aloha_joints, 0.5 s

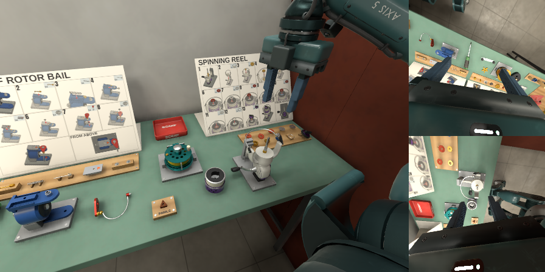R joints 136 75 -102 114 -65 114 124, 332 -355 265, -1 0 -100, -99 -15 1, 51. L joints -10 131 31 91 132 -103 21, 379 365 354, 0 0 -100, 0 100 0, 110. Torso joints 301. Base. Head -29 38. Camera 105 -42 441, 69 -38 -62, -48 -88 0
[-0.169, 2.295, 0.533, 1.585, 2.308, -1.794, 0.364, 1.00, 2.370, 1.315, -1.787, 1.986, -1.141, 1.998, 2.168, 0.46, 0.301, 0.000, 0.000, 0.000, -0.504, 0.667]

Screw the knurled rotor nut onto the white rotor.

[-0.168, 2.294, 0.533, 1.585, 2.308, -1.795, 0.364, 1.00, 2.521, 1.133, -2.032, 1.546, -1.197, 1.994, 1.165, 0.41, 0.301, 0.000, 0.000, 0.000, -0.503, 0.667]
